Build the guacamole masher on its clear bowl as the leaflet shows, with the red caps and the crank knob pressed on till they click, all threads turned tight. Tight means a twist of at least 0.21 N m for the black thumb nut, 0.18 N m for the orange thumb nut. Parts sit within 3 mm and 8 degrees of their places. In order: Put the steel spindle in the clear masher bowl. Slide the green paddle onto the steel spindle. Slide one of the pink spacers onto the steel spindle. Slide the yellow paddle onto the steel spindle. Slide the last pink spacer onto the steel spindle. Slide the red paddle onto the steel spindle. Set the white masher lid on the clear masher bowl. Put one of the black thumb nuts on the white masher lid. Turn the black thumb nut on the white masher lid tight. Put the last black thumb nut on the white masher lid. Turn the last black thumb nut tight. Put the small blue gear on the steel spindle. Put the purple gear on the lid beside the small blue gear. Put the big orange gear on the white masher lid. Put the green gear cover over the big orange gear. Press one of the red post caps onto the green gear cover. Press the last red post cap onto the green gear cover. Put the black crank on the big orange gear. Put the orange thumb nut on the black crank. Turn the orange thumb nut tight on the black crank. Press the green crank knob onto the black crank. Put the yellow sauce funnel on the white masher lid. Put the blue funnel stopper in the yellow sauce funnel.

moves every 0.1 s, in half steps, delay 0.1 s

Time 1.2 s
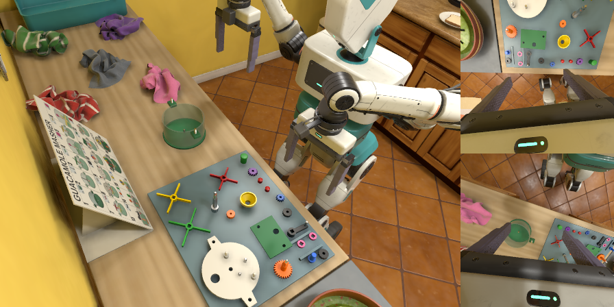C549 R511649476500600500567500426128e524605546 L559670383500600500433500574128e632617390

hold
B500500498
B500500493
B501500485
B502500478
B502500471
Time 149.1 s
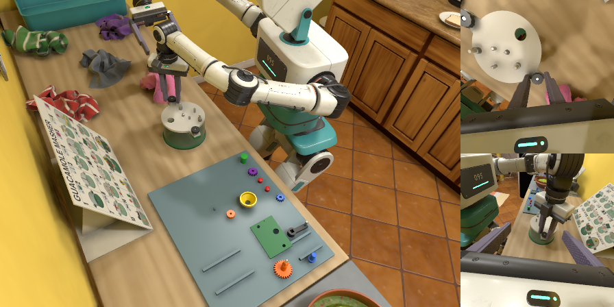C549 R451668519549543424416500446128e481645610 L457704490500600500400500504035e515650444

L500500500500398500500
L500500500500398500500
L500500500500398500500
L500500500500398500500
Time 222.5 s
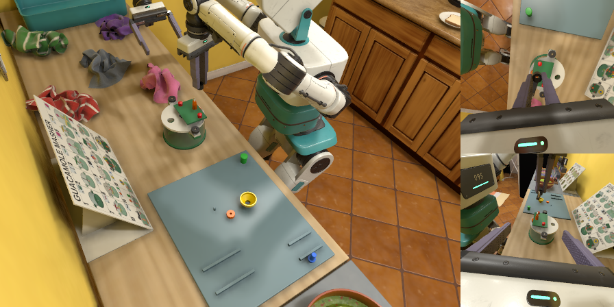C549 R451668519549543424416500446128e481645610 L482669471501600500439500421022e538621422

L477574526502488501500
L494570506
L501542498
L501512498500500500500
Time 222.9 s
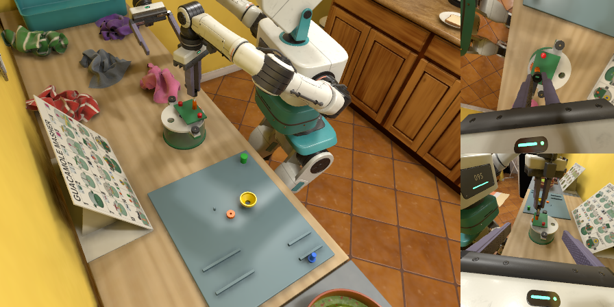C549 R451668519549543424416500446128e481645610 L478683476500600500446500416022e533625426

hold
L500500500
hold
L500504500
L500508500500498500500
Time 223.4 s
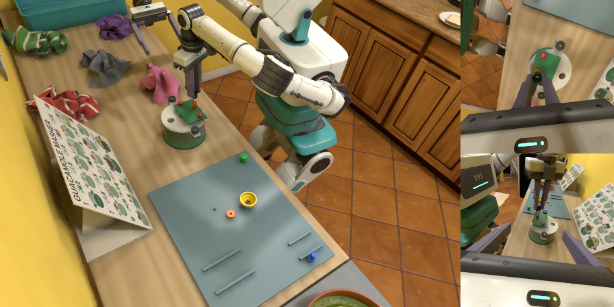C549 R451668519549543424416500446128e481645610 L478684476500600500446500416022e532626425

L500510500
L500510500
L500510500
L500510500
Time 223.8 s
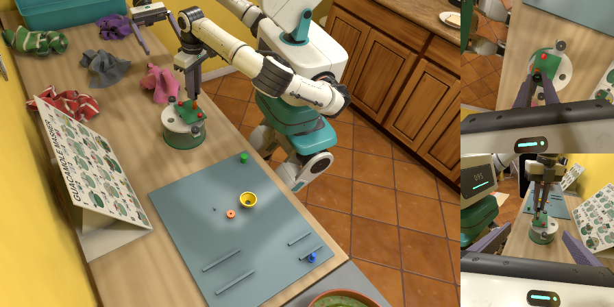C549 R451668519549543424416500446128e481645610 L478686476500600500446500416022e532626425

L502510501
L502510501
L500510500
L500510500
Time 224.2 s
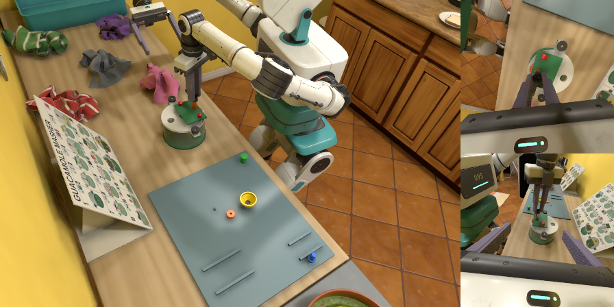C549 R451668519549543424416500446128e481645610 L478688476500600500446500416022e532627424

L500510500
L500510500
L500510500
L498510499
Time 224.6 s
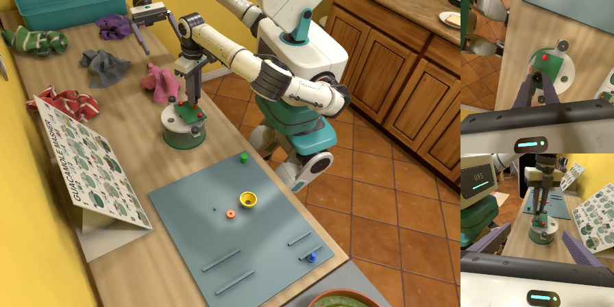C549 R451668519549543424416500446128e481645610 L478690476500600500446500416022e531628424

L498510499
L500510500
hold
hold
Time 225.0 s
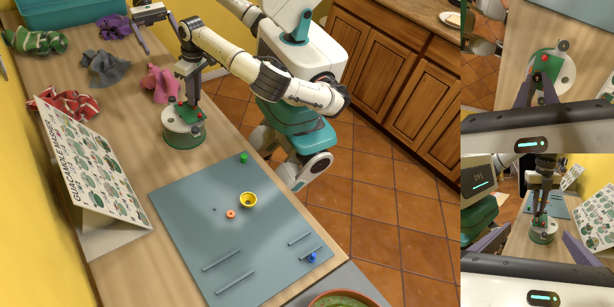C549 R451668519549543424416500446128e481645610 L478693476500600500446500416022e531629423

hold
hold
L500502500500500500512
hold
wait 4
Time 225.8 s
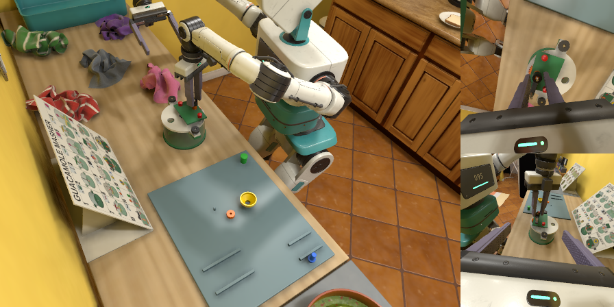C549 R451668519549543424416500446128e481645610 L478693476500600500446500416034e531629423

hold
hold
R515514476500500500460 L500460500
R531530453500500500460 L502420496
R544540437500502500460 L507402483
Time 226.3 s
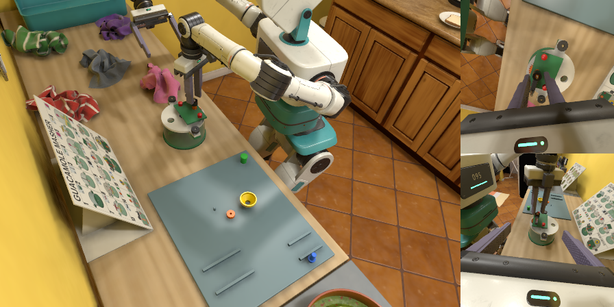C549 R453670516549543424416500446128e481645610 L478687476500600500447500415034e531628424

R548546426e496502495 L514410465500500500506
R551548421500502500460e489498483 L526460430
R549546424500502500460e488500480 L536516402
R540538437500502500460 L540546390
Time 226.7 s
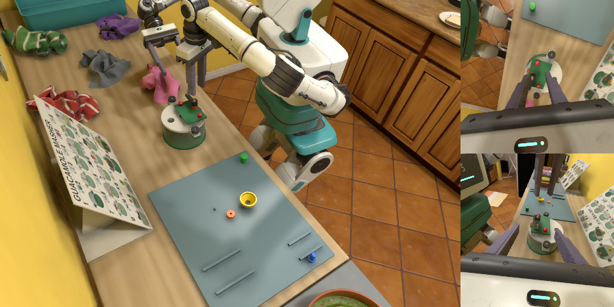C549 R464680500548543424416500446080e480646609 L482674465500600500446500416040e538623420

R531528455500500500461 L539554392e561530415
R517514477 L539556396
L540556394
R500500500 L540556394
